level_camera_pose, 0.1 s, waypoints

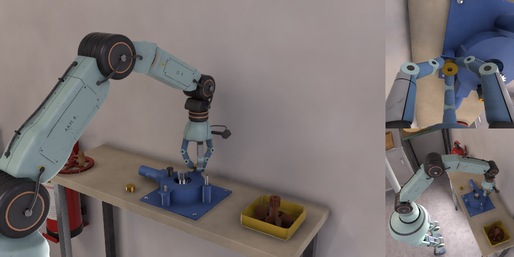R 18 537 1220, 0 100 0, -80 0 -61, 23, tips 0 -19 147, 17 10 146, -17 9 147. Base. Camera 606, 0 32 95, 100 0 0
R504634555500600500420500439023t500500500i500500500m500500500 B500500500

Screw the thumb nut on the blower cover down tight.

R504634555500600500400500498008t500511495i487492493m515492492
